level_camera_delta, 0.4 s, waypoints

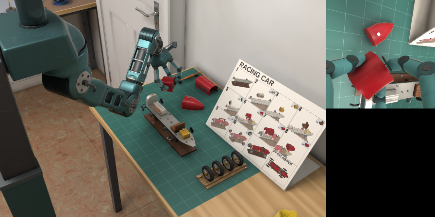R 26 853 1255, 43 89 -13, 18 -22 -96, 48, tips 0 -37 153, 18 10 148, -35 20 153. Base. Camera 997, -1 62 78, 100 2 0

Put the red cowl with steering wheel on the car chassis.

R497481392513546494485t500517495i495497497m521486493 B500500500
